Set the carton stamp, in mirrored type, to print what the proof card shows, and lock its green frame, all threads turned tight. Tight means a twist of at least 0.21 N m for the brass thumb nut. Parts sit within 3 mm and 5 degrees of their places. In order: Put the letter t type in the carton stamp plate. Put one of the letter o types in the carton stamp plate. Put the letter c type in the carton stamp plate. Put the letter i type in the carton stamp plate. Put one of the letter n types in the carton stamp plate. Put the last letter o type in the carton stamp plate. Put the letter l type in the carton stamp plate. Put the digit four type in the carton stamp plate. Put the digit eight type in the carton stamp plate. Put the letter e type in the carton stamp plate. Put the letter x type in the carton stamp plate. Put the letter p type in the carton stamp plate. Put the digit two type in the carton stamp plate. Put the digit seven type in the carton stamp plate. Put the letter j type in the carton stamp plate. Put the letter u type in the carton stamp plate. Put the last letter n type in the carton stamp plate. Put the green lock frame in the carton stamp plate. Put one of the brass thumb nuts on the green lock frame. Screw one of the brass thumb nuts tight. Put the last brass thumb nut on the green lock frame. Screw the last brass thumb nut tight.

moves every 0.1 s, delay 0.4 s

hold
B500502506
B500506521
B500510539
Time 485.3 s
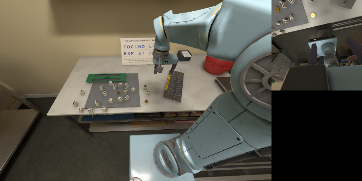C550 R527582347500600500600500503072e545514269

B500513550
B501511550
B501506541
B500501522
hold
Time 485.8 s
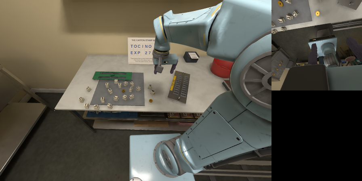C550 R527582347500600500600500504072e545514269

hold
hold
hold
hold
R494503503497499499500
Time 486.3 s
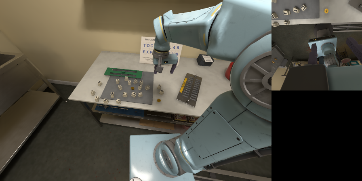C550 R527582347500600500600500504072e545514269

R486507507494498499500
R476511513492497499500
R470514516490496498500
R465517519488496498500
R462518521487496498500
R462517521488496498500
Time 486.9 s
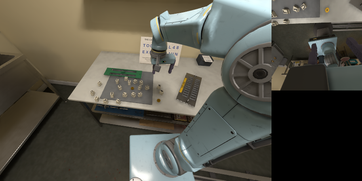C550 R523584349501600494600499506072e541515277

R462518520488496499500
R463518520488496499500
R463517521488497499500
R464516519488497499500
R468515516488497500500
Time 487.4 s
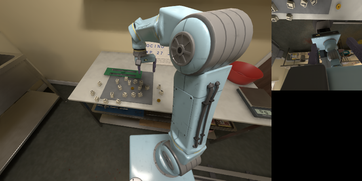C550 R503593360507596472599497514072e527524304

R476512513491497500500
R484508510494498500500
R492503504
hold
hold
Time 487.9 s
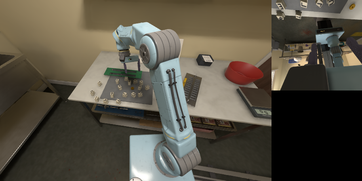C550 R484602370511587451598499521072e515541325

hold
hold
hold
hold
R492500499500501500500
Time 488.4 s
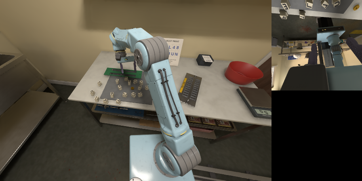C550 R481603372512585449598500522072e513544328

R482499497500502500500
R471500495500503500500
R464500494500504500500
R460500494500505500500
R459500494499505500500
R460501494499505501500
R461501494500505501500
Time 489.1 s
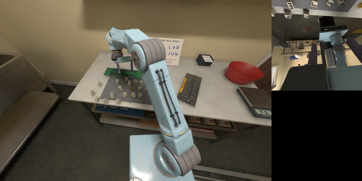C550 R469603370509585448598500517072e508547328

R469500495500504500500
R479500497500503500500
R490500499
hold
R500500500
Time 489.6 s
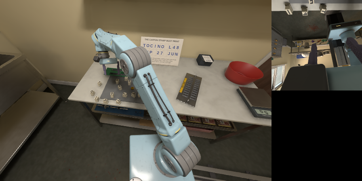C550 R450603367505585447600500509072e497556330

hold
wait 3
R504504497501494504461
R509508493502487508500
R511512492504480512500
R511516492506475514500
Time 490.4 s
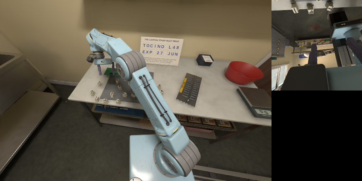C550 R446603366504585447600500507072e495557330

R511519492506473515500
R511518492506471515500
R511519493506471514500
R511518493506471513500
R511518493506471512500
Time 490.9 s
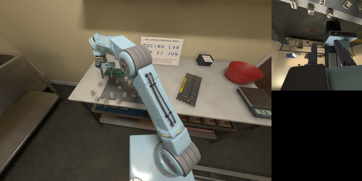C550 R451609363503589454590517540033e502547325

R510519493507471512500
R511519493506471511500
R511519492506470510500
R511519493507469509500
R510519493507469508500
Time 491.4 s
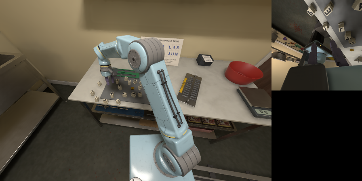C550 R457620359503594465547529583033e510541323

R510519493506469508500
R510520493506470507500
R510520493507469506500e506496498
R510519493507469506500e505497498
R510519494506469505500
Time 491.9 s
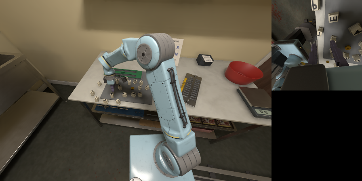C550 R463631355502598478487522597033e516538322

R510520495506469504500
R508520495507469503500
R506518496507470502500
R504513498505477501500
R501508500503485501500
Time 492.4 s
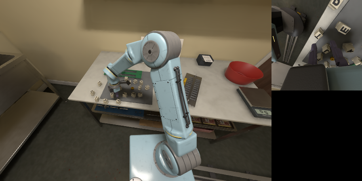C550 R469642351501600490433508573033e520537323

R500503500502493500500
R500501500501498500500
hold
hold
hold
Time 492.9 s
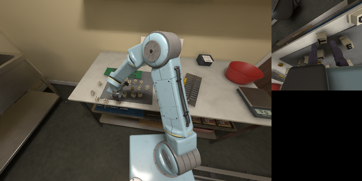C550 R471649350500600500408500538033e520538324

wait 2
R500503499
R500506499
R500513499
R500518500
R499516501
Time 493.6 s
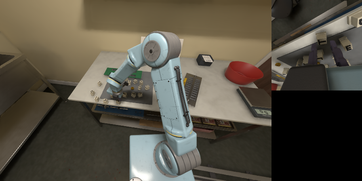C550 R471650350500600500407500538033e520538324

R498511501500500500467
hold
hold
R501500500
hold
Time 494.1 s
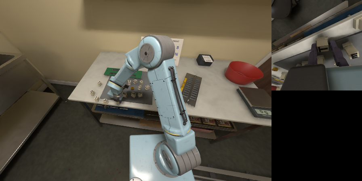C550 R470657350500600500407500538033e516542327

hold
R500499500
R500492500
R500482500
R500470500500503500500
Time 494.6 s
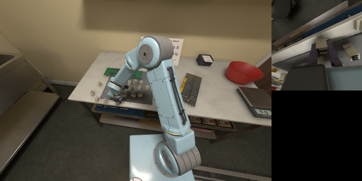C550 R470657350500600500407500538025e516542328

R505464502500508500500
R525468511499517500500
R546479520499526500500
R557490525500531500500
R559497526500532499500
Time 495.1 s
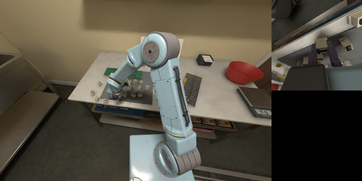C550 R471646350500600500410500543025e521536322

R560500527499532499500
R560500526500531500500
R560500525500531500500
R561500526500531499500
R559500526500531499500
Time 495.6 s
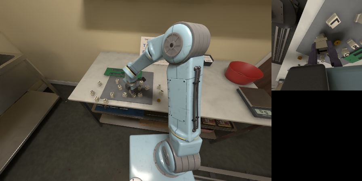C550 R501640363500600499447500585025e536531318

R560500526500532500500
R560501526500531500500
R560500527500531500500
R559500526500530500500
R560500526500531499500
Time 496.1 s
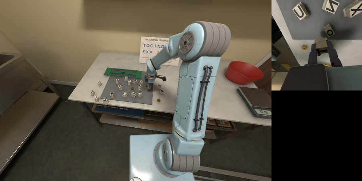C550 R537640379500600499511501599025e549532321

R561501526500532499500
R560500526500531500500
R560500526500531500500
R560500526500531499500
R560501526500531499500
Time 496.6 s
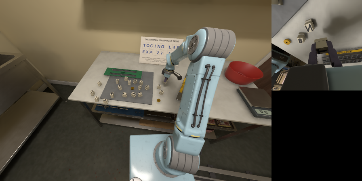C550 R567640392500600499560501580025e560539328

R560501525501531500500
R558501525501530500500
R557500524500530500500
R548502521500530500500
R541504517500531500500
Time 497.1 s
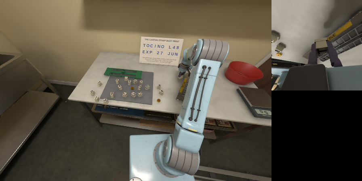C550 R600640406500600500595500532025e572553339

R529506513500531500500
R521508509500531500500
R511508505500524499500
R504506502500516499500
R500503501500508500500
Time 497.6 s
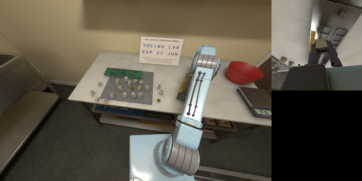C550 R624642416499600499596500473025e583574348

R500501500
hold
hold
hold
hold
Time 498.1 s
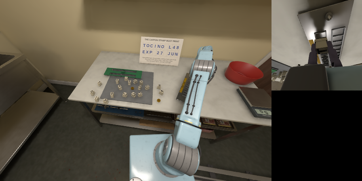C550 R627644418500600499586500449025e585579350

hold
R500502499
R500506499500499500500
R500512500
R500517500
R500517500
R499514500
R500510500
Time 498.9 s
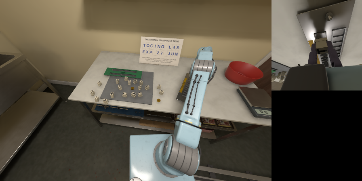C550 R627647418500600499586500449025e585580350

R500508500501500500500
R500505500
hold
hold
R500501500500500500512
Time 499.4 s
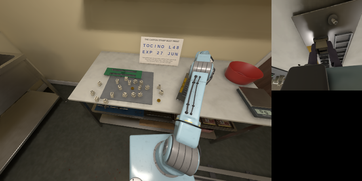C550 R627654417500600500586500449025e585582351

hold
hold
hold
R499500501
R497499502
R496492502
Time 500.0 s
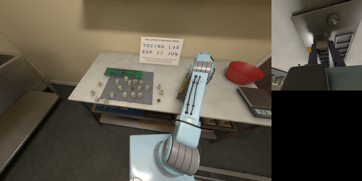C550 R627654417500600500586500449037e585582351

R498482501
R497475499500498500496
R491473497500495500500
R479478494500493500500
R465487489500491500500
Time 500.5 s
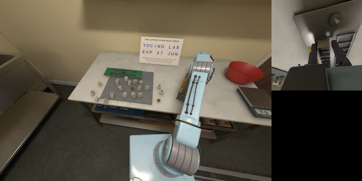C550 R626652418500600500586500449037e584580351

R454495485499489500500
R448497483499487500500e466463488
R443499481500486500500e465465486
R442499481500486500500e468469484
R442499481500486500500e470473484
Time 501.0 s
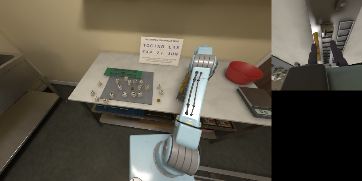C550 R615641414500600500592500460033e574564346

R442500481500486500500
R442500480499486500500
R441500480499486500500
R441500481500486500500
R442499481500487500500
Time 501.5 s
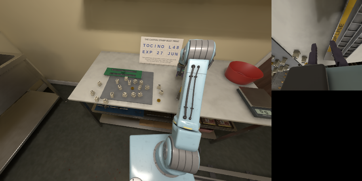C550 R583641404500600500599500486033e557547337

R442499481500487500500
R441500481500486500500
R444501481499486500500
R450504483499486500500
R459507487500486501500
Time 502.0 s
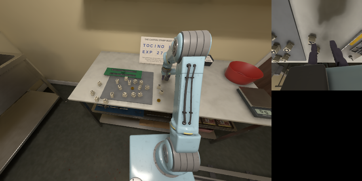C550 R551641393500600500599500512033e542538329

R473511491500486501500
R483513494500486500500
R493511498500490500500
R498507500500493500500
hold
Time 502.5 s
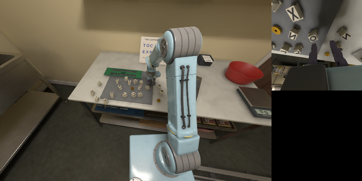C550 R524643384500600500592500538033e533536326

R500501500
hold
hold
hold
hold
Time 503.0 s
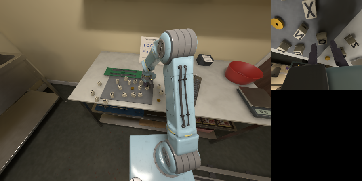C550 R521647383500600500586500551033e532538327

hold
R500502500
R500506501500501500500
R500513501
R500518500
R501516500
R502510501500500500467
R502505501
hold
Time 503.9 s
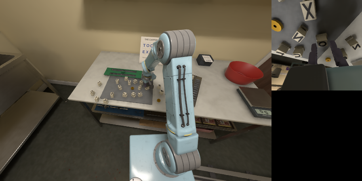C550 R521651383500600500586500550033e532540330

hold
hold
hold
R500499500
R500492500
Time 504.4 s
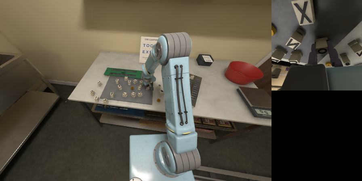C550 R522655384500600500586500550025e532542332

R500483500
R502471500500502500500
R508465502500505500500
R527471508500509500500
R546482513500512500500
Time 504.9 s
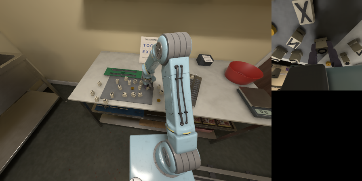C550 R522653384500600500586500550025e532540330

R555493515499514501500
R557497516500514500500
R557500516500514500500
R558500516500514500500
R558501516500514500500
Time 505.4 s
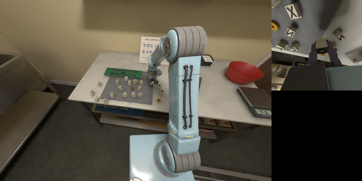C550 R536639388500600500593500536025e541536326

R556501516500514500500
R558500516500514500500
R558500516500514500500
R558500516500514499500
R557501515501514499500
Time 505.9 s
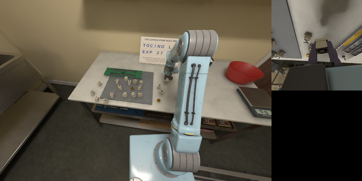C550 R568639396500600499600501510025e554542333

R557501515501514500500
R557501515500514500500
R549502514500514500500
R542504511500514500500
R530506508500514500500
